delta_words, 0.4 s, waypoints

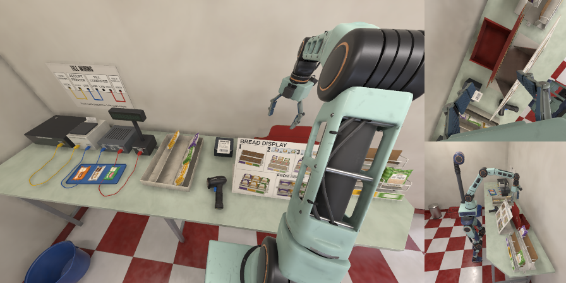R 324 387 548, 0 100 4, 58 3 -81, 109. Base. Camera 726, 0 70 72, 100 0 0

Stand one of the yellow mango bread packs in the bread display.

R right 0 B500568501
